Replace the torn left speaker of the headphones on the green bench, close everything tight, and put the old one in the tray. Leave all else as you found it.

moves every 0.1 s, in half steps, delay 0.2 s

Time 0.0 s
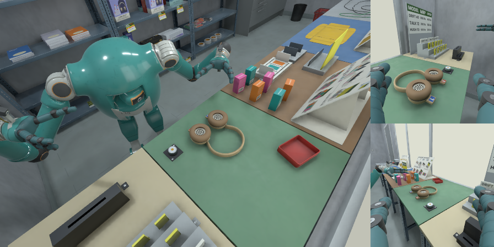C548 R401582333599507510510493401126t500425646i512574647m488574647e317643352 L522603410468507406406503533126t500575645i512426647m488426647e498651497

hold
R500494500e486486505 L500494500e502502492
R499478502e468460510 L499478502498500499500e504496478
R499460502498500499500e459438514 L499462502e506486470
R499448502e464428513 L500450500e511474472
R498446499e470428511 L500448500e512468476
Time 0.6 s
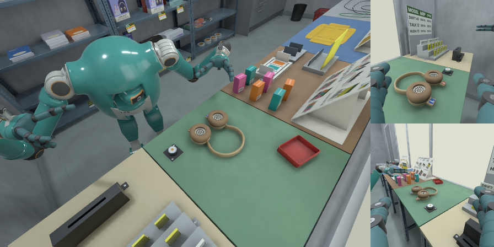C548 R401580333599507510511493401126t500425646i512574647m488574647e314639353 L522601410468507406406503533126t500575645i512426647m488426647e498650495

R499452498e476432512 L500450500e509466480
R501466498e481446518 L500464500e498468483
R501486498502502501500e486464523 L501484498502500501500e489478485
R501500496e490484516 L501500498
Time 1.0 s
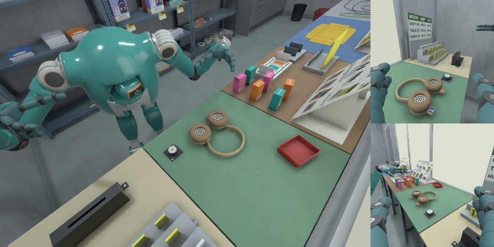C548 R401567333599507510511492401126t500425646i512574647m488574647e307624355 L522589410468507406406504533126t500575645i512426647m488426647e501644489

hold
R500500500
hold
hold
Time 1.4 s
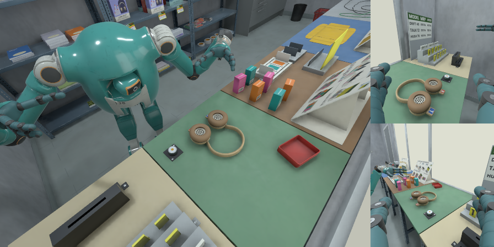C548 R401567333599507510510493401126t500425646i512574647m488574647e305619359 L522588410468507406406503533126t500575645i512426647m488426647e499641487

B500502503
B501507511
B503514523
B504521535
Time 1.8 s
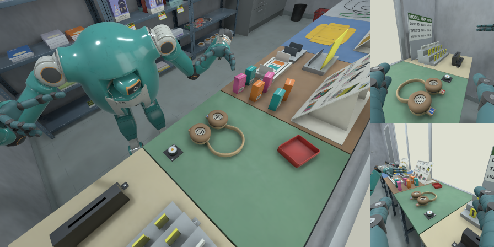C548 R402567333599507510511493401126t500425646i512574647m488574647e305619358 L523588411468507405405503532126t500575645i512426647m488426647e499641488

B504527545
B504531551
B504533555
B505534555
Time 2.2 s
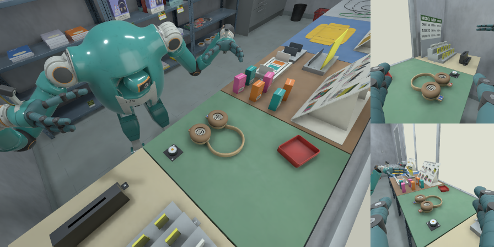C548 R420567335598507519520493402126t500425646i512574647m488574647e321619351 L533588423477507403403503523126t500575645i512426647m488426647e503641499

B505532552
B504528547
B503523539
B502517529
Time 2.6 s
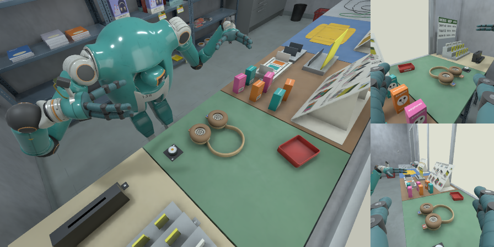C548 R455567344593507537537493407126t500425646i512574647m488574647e351619343 L550588451495507400400503505126t500575645i512426647m488426647e506641518

B502510517
hold
hold
hold
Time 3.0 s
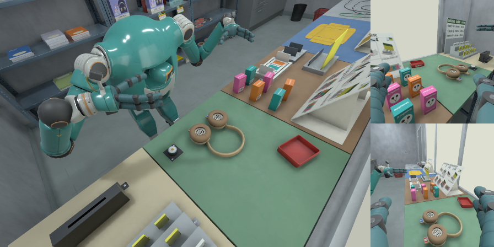C548 R468567350590507544544493411126t500425646i512574647m488574647e368619340 L555588464503507400400503498126t500575645i512426647m488426647e506641529

hold
hold
hold
hold
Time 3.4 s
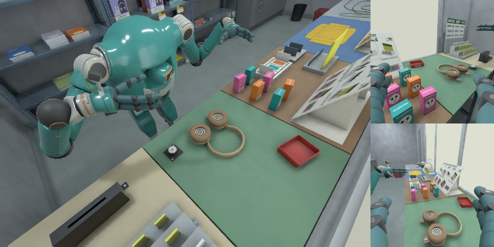C548 R467567349590507543544493410126t500425646i512574647m488574647e368619340 L555588463502507400400503498126t500575645i512426647m488426647e506641529

R513518507498500506500t500502500i500498500m500498500 L489498472508504502500t500497500i500503500m500503500
R529540516495498511500t500511500i500489500m500489500 L480498443515508504500t500489500i500511500m500511500
R545558524494498517500t500512500i500488500m500488500 L470498418521514506500t500488500i500512500m500512500
R555568529491498520500t500510499i500489499m500489499 L463498404527516507500t500490500i500511500m500511500
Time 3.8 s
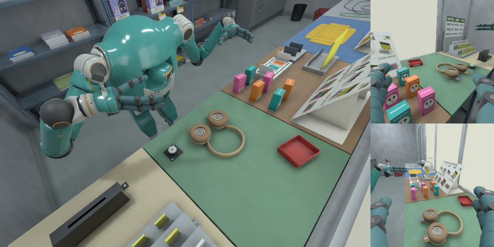C548 R469569351590510543544494411126t500427646i512572647m488572647e368619340 L553588459500511401400502500126t500573646i512428647m488428647e507641529

R557574529490496522500t500507499i500490499m500490499 L461500397529516508500t500493500i500504500m500504500
R556576531492496525500t500506500i500489500m500489500 L461502395527516507500i500504500m500504500
R556578531492498525500t500506500i500488500m500488500 L461512395528516505500t500503500i500502500m500502500
R556576531490496522500t500506500i500488500m500488500e546490475 L461520395529514501500t500503500i500502500m500502500
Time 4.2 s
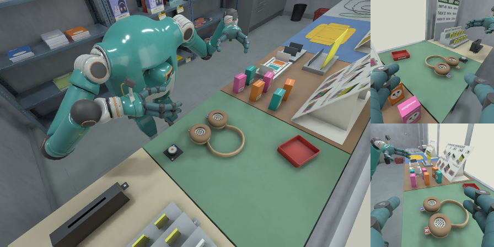C548 R481584357586526545548495412099t500440645i512556646m488556646e371616337 L545588439488530405401496511103t500560646i512440647m488440647e523632531

R557576529490496522500t500508500i500488500m500488500e558496476 L462530399528512497500t500501500
R558576530492496525500t500508500i500488500m500488500e564498477 L463542402526512494500t500493500i500505500m500505500
R556574531492496523500t500509500i500488500m500488500e569502483 L466552407527510491500t500496500i500501500m500501500e581432428
R552572530493496521500t500509500i500488500m500488500 L470558410528508487500t500495500i500503500m500503500e575442410
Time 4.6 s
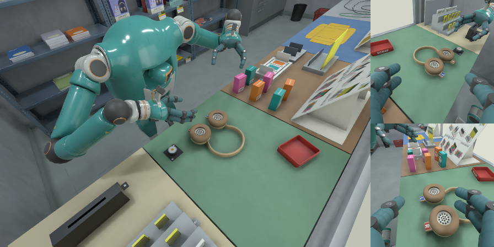C548 R493601364578543545551497414076t500448646i512542647m488542647e380613331 L537594417479549416402492520102t500561646i512442647m488442647e546617524

R543560524493498519500t500509500i500495500m500495500 L469560411526508486500t500501500i500499500m500499500e563458390
R531540516495498513500t500510500i500495500m500495500 L471562412526508486500e547480374
R516520508496500507500t500512500 L469562413526508486500i500498500m500498500e529498363
Rt500501500i500498500m500498500 L468560415526508486500e513506363
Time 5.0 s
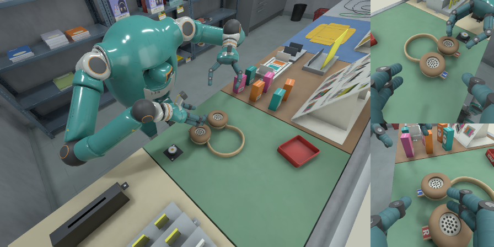C548 R503615370570556544553500415054t500459646i512531647m488531647e394614329 L530607398479567429403496526096t500557646i512445647m488445647e562604505

R500500500500500500500t500504499i500494499m500494499 L473550429521508489500e501508385
Rt500501500i500499500m500499500 L482536448517506492500
Rt500507499i500497499m500497499 L490520475
Rt500503500i500502500m500502500
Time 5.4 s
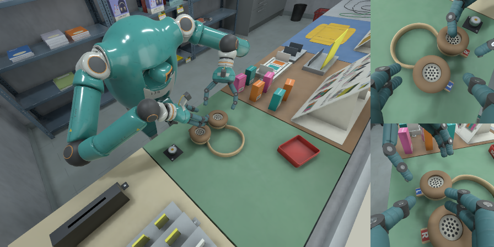C548 R504617370569558544553500415043t500466645i512526646m488526646e398614329 L525620382481580443405500531098t500558646i512443647m488443647e566605478

Rt500503500i500499500m500499500 L500500500
Ri500502501m500502501
R498502499 L501502498
R498516501 L501514498
